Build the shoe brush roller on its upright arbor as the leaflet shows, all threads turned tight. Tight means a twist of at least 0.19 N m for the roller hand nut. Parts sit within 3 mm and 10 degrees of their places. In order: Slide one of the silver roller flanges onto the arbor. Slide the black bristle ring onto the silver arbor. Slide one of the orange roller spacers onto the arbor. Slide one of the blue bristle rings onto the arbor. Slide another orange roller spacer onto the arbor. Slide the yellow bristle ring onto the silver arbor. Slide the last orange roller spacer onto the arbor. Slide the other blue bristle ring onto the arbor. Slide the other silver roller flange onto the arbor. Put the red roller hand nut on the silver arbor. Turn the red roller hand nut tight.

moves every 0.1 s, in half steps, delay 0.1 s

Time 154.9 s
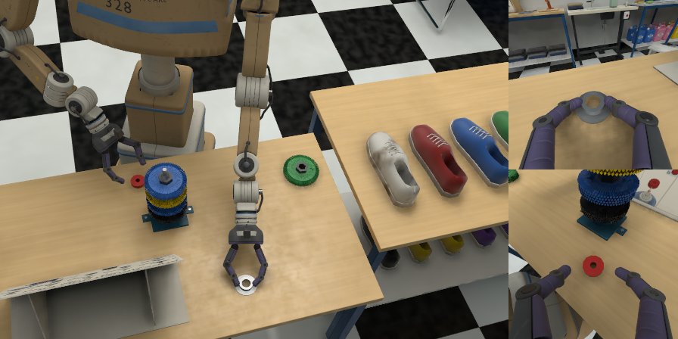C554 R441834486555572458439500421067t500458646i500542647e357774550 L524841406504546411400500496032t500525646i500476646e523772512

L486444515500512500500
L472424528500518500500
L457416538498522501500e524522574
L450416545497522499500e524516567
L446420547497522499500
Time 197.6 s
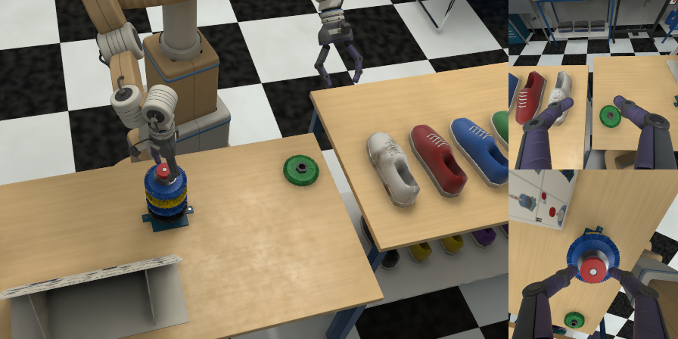C554 R469790457500600500443500582047t500468646i500531647e440737509 L581759513523567429405500469061t500539646i500462647e562743610

R497498502t500505500i500495500
R497500502
Rt500505500i500495500
Rt500505500i500494500
Rt500503499i500495498
R497498502500508500500t500509497i500486495
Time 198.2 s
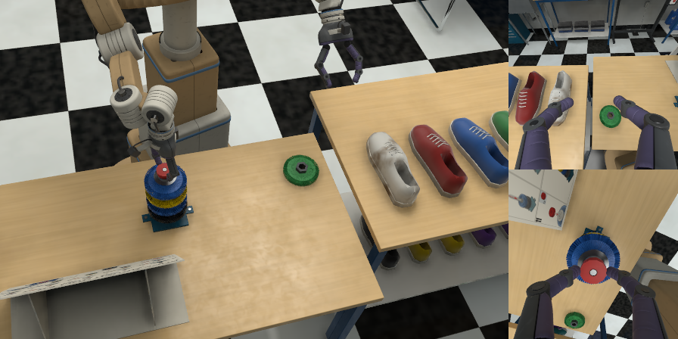C554 R469790457500600500443500582037t500473646i500527647e440737509 L581759513523567429405500469061t500539646i500462647e562743610

R497498502500544500500t500515495i500477492
R498496501500586500500t500516495i500476492
R498496501500606500500t500516495i500476492
R498496501500610500500t500516495
R498496501499608498500
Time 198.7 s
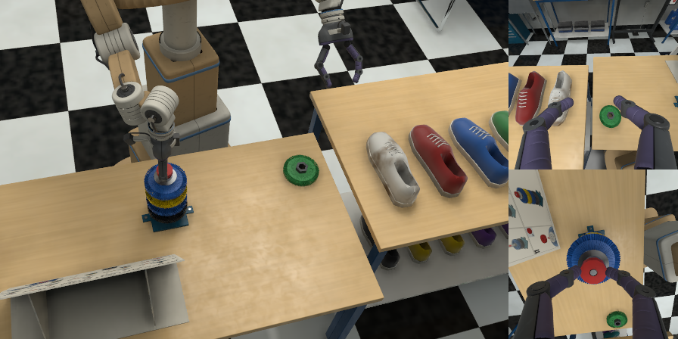C554 R469790457500600500504500600035t500474646i500526646e438739511 L581759513523567429405500469061t500539646i500462647e562743610

R498496501499608498500
R498496501500608500500
R498496501500608500500
R498498501500608500500
R498498501500608500500
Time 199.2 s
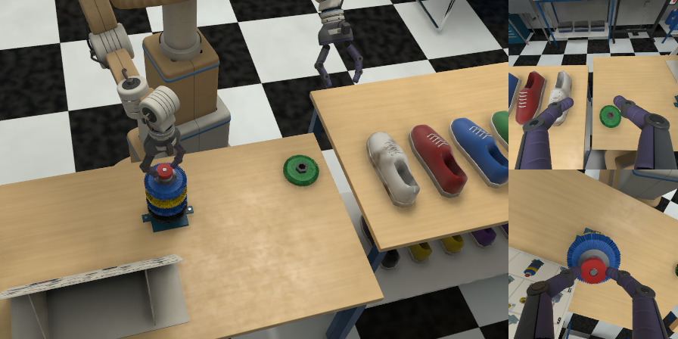C554 R469790457500600500587500550035t500474646i500526646e434741512 L581759513523567429405500469061t500539646i500462647e562743610

R498496501500610500500
R497496499500606500500
R497496499500608500500
R497496499498610501500
R497498499498612501500
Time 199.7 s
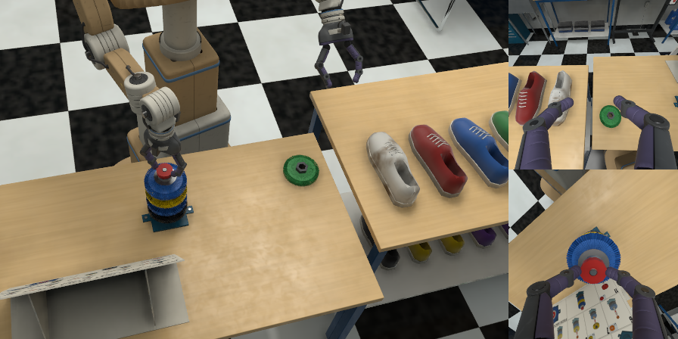C554 R469790457500600501588500452035t500474646i500526646e431742512 L581759513523567429405500469061t500539646i500462647e562743610

R496496500500610500500
R496496500499610498500
R496498500500610500500
R496496500500608500500
R496496500500608500500
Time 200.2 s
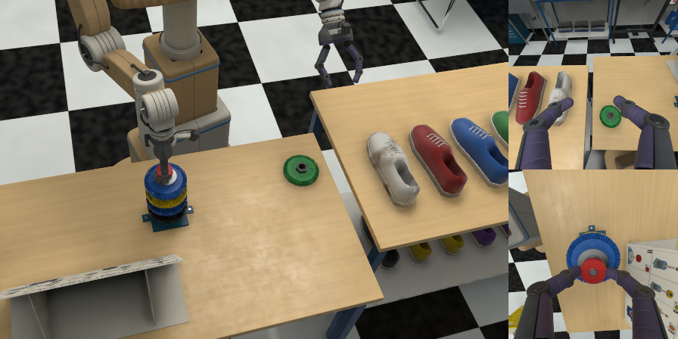C554 R469790457500600500504500400035t500474646i500526646e428742510 L581759513523567429405500469061t500539646i500462647e562743610

R496498500500610500500
R497498502500610500500
R497496502500610500500
R497496502500610500500
R497498502500612500500
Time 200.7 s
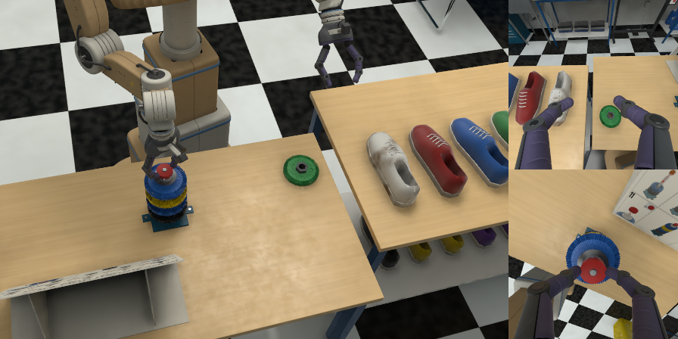C554 R469790457500600500417500444035t500474646i500525646e428740507 L581759513523567429405500469061t500539646i500462647e562743610

R497496502501612502500
R497496502501608502500
R497498502500610500500
R497496502500608500500
R497496502500610500500e509492488
